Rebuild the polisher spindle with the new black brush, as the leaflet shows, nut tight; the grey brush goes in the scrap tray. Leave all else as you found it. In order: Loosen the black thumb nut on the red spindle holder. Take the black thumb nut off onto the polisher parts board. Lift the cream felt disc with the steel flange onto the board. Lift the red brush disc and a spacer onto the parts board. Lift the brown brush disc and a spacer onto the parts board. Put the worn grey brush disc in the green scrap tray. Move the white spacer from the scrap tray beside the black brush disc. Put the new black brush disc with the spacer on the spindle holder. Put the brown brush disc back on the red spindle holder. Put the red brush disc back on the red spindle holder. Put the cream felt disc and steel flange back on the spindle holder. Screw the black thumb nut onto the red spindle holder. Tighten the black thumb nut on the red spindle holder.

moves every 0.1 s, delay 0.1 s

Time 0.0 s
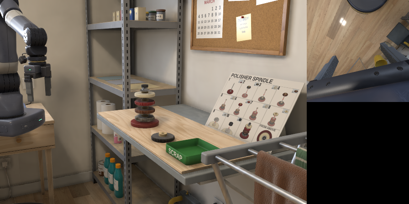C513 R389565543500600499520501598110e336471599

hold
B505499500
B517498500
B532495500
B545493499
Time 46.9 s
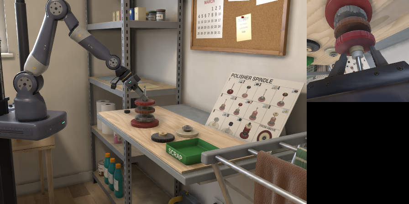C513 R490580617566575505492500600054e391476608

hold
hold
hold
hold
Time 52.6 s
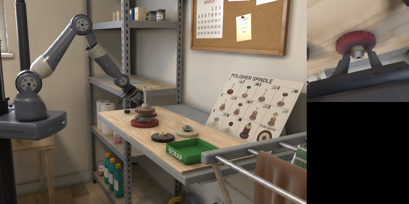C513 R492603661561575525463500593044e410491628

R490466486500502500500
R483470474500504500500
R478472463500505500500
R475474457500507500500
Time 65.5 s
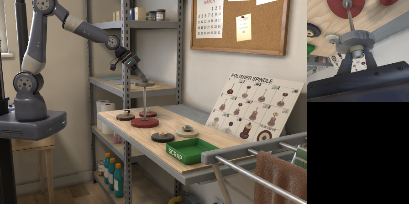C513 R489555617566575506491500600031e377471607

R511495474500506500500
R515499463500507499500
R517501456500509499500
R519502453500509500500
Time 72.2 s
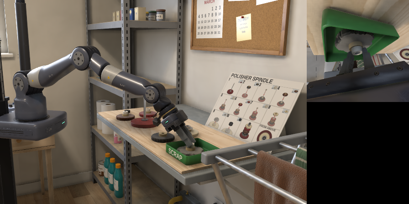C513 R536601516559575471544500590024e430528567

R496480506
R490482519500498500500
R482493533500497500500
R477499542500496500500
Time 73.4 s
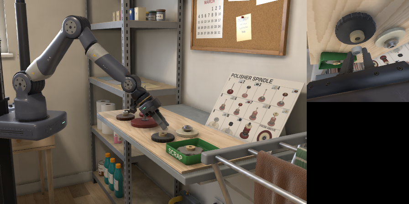C513 R512598559564575481528500596024e416496587

hold
hold
R500499500
hold
hold
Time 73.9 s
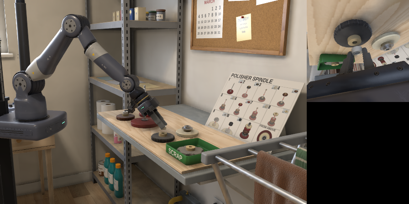C513 R511598560563575482528500596024e416495587

hold
hold
hold
R499500499
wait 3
R498503500
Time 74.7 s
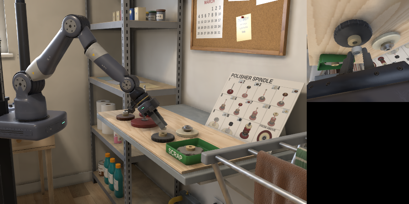C513 R511598560564575482528500596024e416495587

R498506500
R498508500
R498507500
R498505500
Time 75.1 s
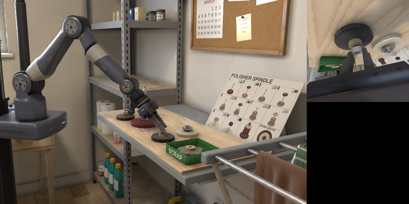C513 R511601560563575482528500596024e417497587

R499503499
hold
R499499500500500500525
hold
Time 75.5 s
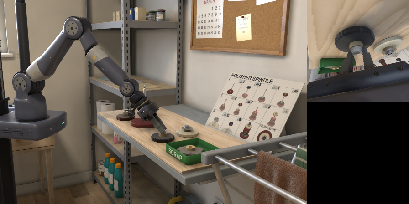C513 R511602560563575482528500596024e417497586

hold
hold
hold
hold
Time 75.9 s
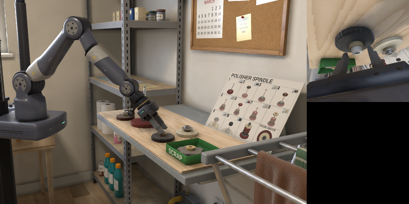C513 R511602560563575482528500596049e417497586

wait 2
R499504500
R500507500
R500507500
R499504500
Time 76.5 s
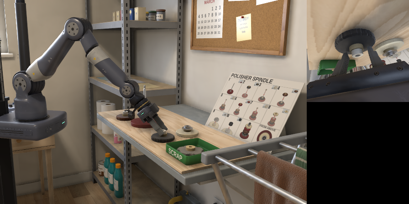C513 R511605560563575482528500596049e419499586

hold
hold
R499499500500500500476
hold
hold
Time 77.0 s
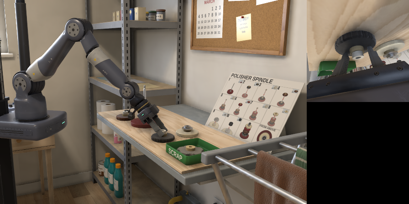C513 R511605560563575482528500596045e419499586

hold
hold
hold
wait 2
R498485502
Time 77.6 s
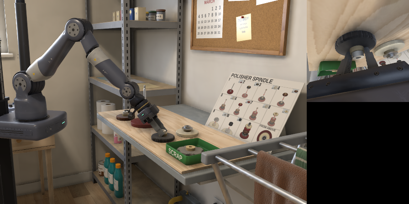C513 R511605560563575482528500596034e419499586

R497471505
R494462513500498500500
R492461522500496500500
R490459526500496500500
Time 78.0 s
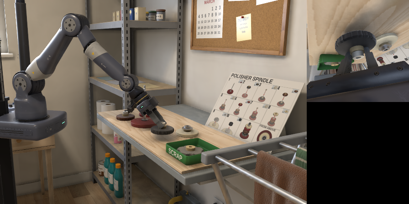C513 R510593564564575483526500597034e411490590

R490459527501496500500
R490459528501495500500
R490459528500495500500
R490459528500495500500
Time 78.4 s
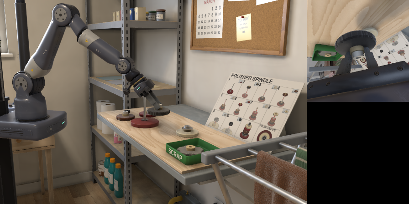C513 R505576576565575488519500598034e399481597

R489460528500495500500
R488462531500494500500
R488466534500493500500
R487473538500493500500
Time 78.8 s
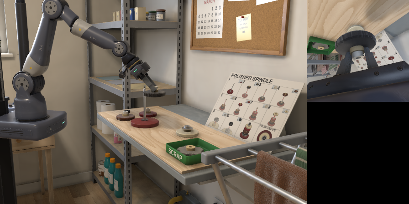C513 R500559589565575493511500599034e387474602

R485480542500492500500
R483489545501491500500
R483496545501491500500
R486501537500492500500
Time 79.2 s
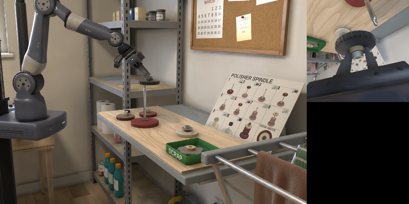C513 R493552607566575501499500600034e378471606

R490503527500494500500
R495502514
R498500504
hold
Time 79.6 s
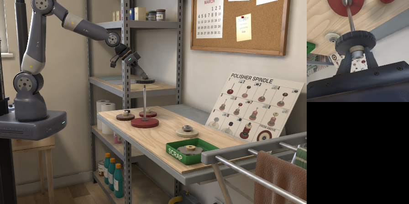C513 R490553617566575505492500600034e376471607

hold
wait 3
R500500499
hold
hold
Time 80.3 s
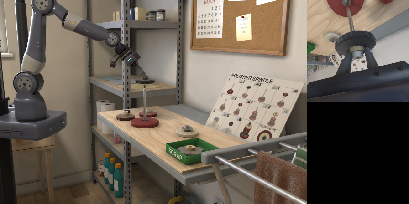C513 R490553617566575505492500600034e377471607

R499499499
R499500499
R498505499
R498511499
R499516499
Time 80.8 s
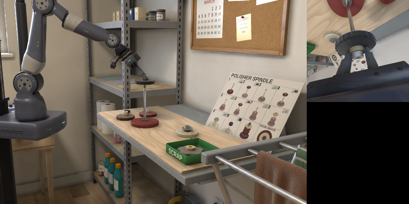C513 R490555617566575505492500600034e377471607

R500519499
R499520500
R499520500
R499521500
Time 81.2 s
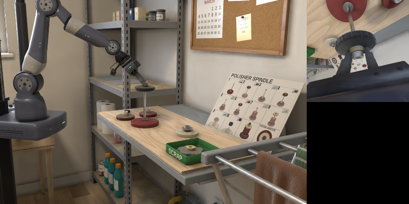C513 R490564617566575505492500600034e382473608

R499523499
R499529499
R499536499
R499540499
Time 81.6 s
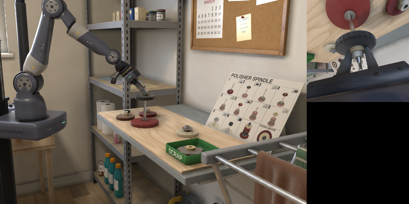C513 R490577617566575505492500600034e390476608

R499540500
R499537500
R498533500
R498524499
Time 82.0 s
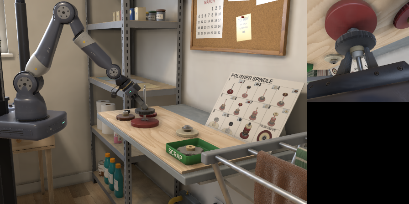C513 R490594617565575506492500600034e401482609

R499516499
R499508500
R499503500
hold
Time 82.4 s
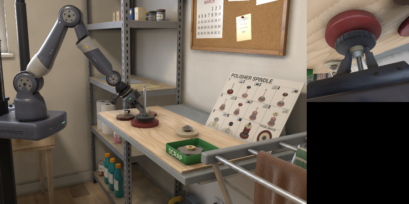C513 R490599617565575506492500600034e405484609

R499499499500500500511
hold
hold
hold
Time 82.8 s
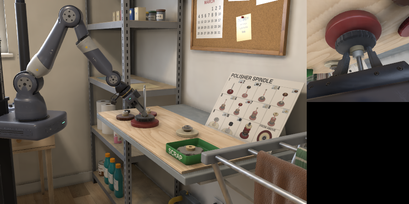C513 R490599617565575505492500600045e405484609

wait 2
R492491499
R484483500
R477479502500499499500
R473481507500497499515
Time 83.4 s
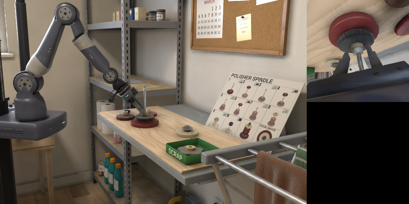C513 R485594617566575506492500600045e401481609

R468490517500495500500
R466500527500493501500
R465505532500491500500
R465505533500491500500
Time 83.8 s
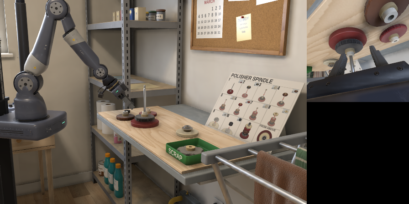C513 R470592627565575512482500598060e389475612

R465505532500491500500
R467505530500490500500
R474504524501492500500
R482502517501495500500
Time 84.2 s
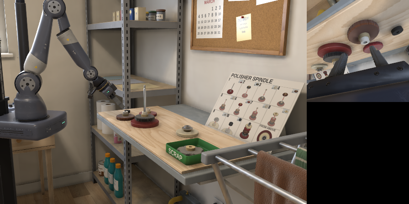C513 R457594638563575520470501595060e385474615

R491501509500497500500
hold
R499500499
hold
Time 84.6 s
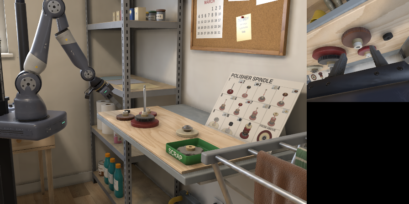C513 R454594641563575522466500594060e384474616

R501501500
R507508502
R513516504
R518521505
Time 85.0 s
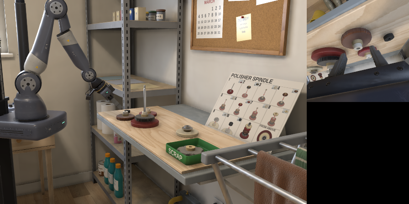C513 R456598642562575522466500594060e389476618

R518521505
R513516504
R508509502
R503504501
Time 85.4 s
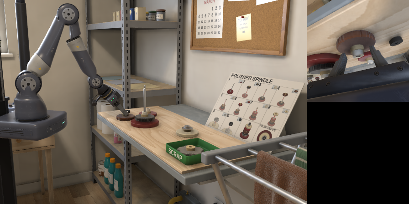C513 R462605644562575522466500594060e398481621

hold
hold
R499499499500500500465
hold
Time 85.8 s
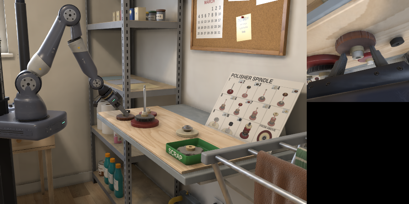C513 R463606645562575522466500594057e399482622

hold
hold
hold
hold
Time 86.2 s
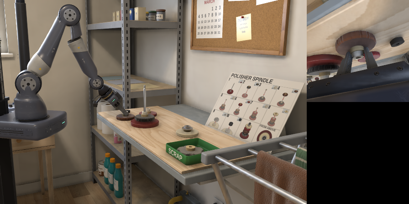C513 R463605645562575522466500594032e399482622

hold
R500499500500500500492
hold
hold
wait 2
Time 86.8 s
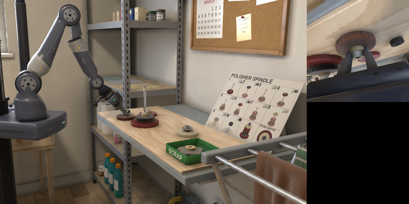C513 R463605645562575522466500594031e399482622

hold
R499486498
R500472496
R502462491501502500500
R505457486501504500500
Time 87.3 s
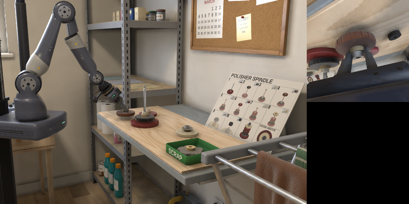C513 R463596643563575522467500595031e390477618

R506454483500504500500
R506454483500504500500
R507454483500504500500
R507455482500504500500
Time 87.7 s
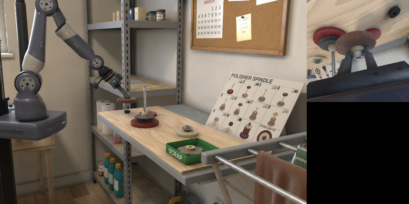C513 R466576636564575518473500596031e373470611

R508456481500505500500
R512457480500505500500
R519462478500506500500
R526470476500507500500
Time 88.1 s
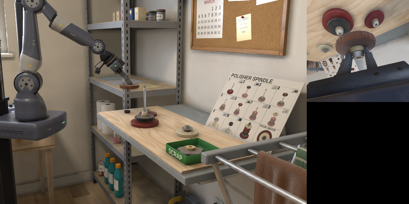C513 R472558628564575513481500598031e364468607

R533481475500507500500
R537490475500506499500
R532498480500505499500
R523502486
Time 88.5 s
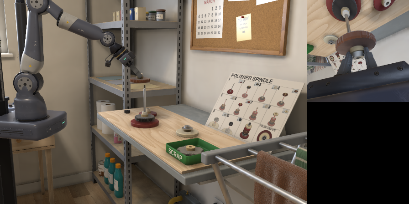C513 R486553619565575507490499599031e373470607

R512501493499502499500
R503500497
R499499500500500500500
hold
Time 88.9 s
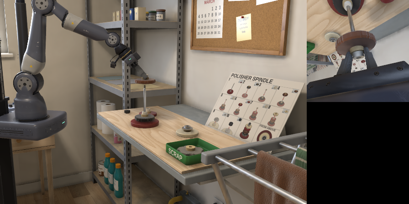C513 R490553617566575506491500600031e376471607

hold
R498505499
R497511499
R498516499
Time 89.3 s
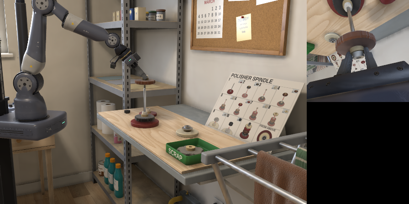C513 R489556617566575506491500600031e377471607

R499518499
R499520499
R499519500
R499521500
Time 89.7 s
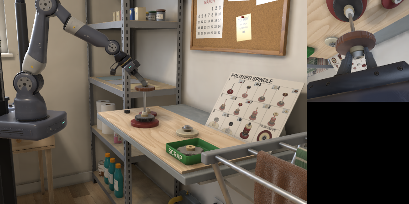C513 R489564617566575506491500600031e382472607

R499522499
R499528499
R499535499
R499536500
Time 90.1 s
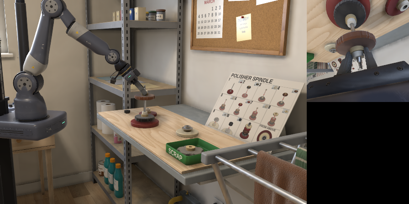C513 R489577617566575506491500600031e389475608

R499533500
R499524500
R498516499
R498507499
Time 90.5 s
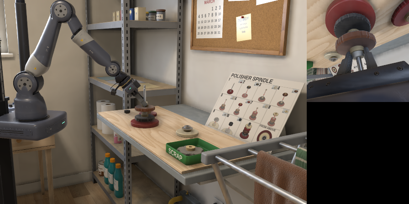C513 R489588617566575506491500600031e397479609

R499503499
hold
R499500500500500500513
hold
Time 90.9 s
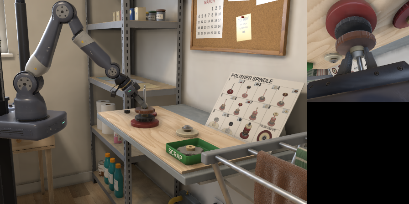C513 R489589617566575506491500600031e398480609

hold
hold
hold
hold
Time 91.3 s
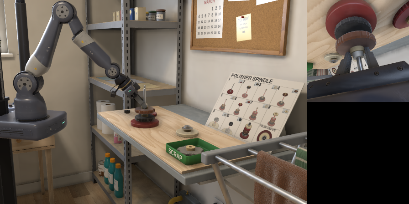C513 R489589617566575506491500600044e398480609

hold
hold
R490488499
R481479499
R478478506500499500500
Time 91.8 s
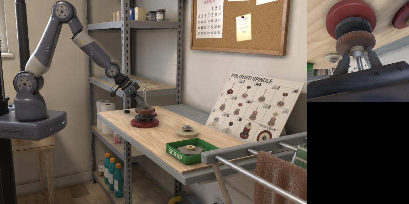C513 R487586617566575506491500600044e392477608

R479485517500496500515
R481495533500492500500
R484505546500489500500
R492512552500488500500
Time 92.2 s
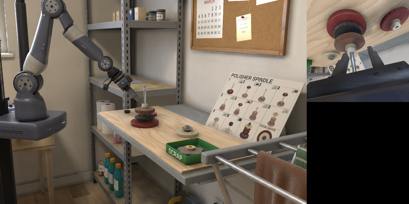C513 R478582627565575511483500599059e386474611

R499516553500488500500
R508519550501490500500
R515521546501492500500
R515518536501494500500
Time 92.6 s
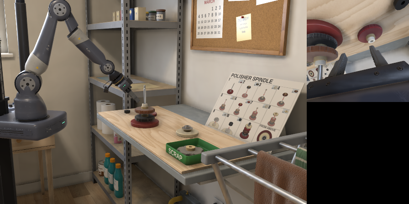C513 R479589648562575521468500595059e395479620

R510513525500496500500
R504506513
R501501505500499500500
R499499501
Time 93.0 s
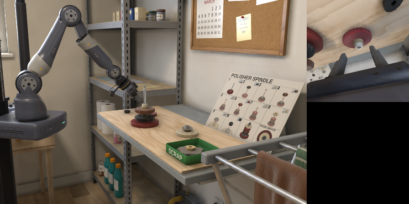C513 R483594658561575524463500593059e400483624

hold
hold
hold
R506508501
R514516504
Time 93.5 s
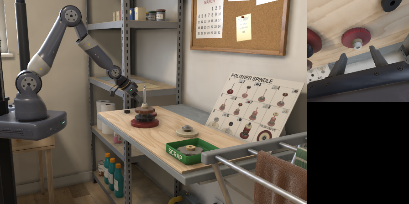C513 R484595658561575525462500593059e401484625

R518521506
R517520506
R512516504
R507510503
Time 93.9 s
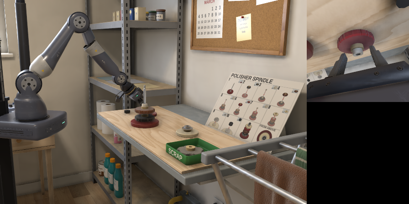C513 R491604661561576524463500593059e410491628

R503503501
hold
hold
R499499499500500499466
hold
